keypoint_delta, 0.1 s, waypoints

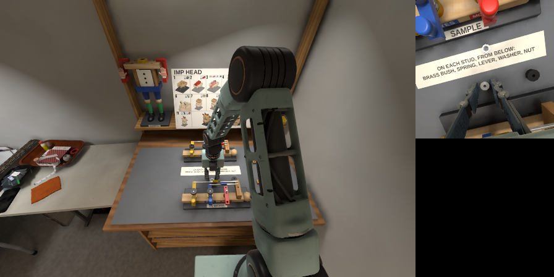R 22 693 450, 0 100 -1, 100 0 3, 31. Base. Camera 1587, 0 68 73, 100 0 0

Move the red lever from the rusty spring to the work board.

R500486500500500500500500500 B500500500
